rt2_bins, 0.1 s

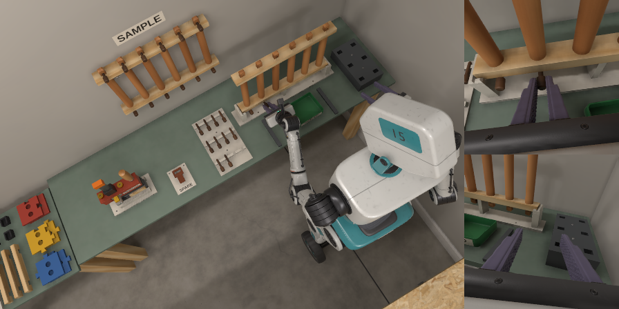R 421 -297 135, 95 17 -26, 17 -98 0, 70. L 621 123 78, 75 1 -66, 1 -100 0, 16. Base. Camera -54 480 1631, 33 -6 -94, -48 -87 -12

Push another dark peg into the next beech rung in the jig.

0 128 128 128 128 128 128 116 132 128 129 128 128 128 255 128 128 128
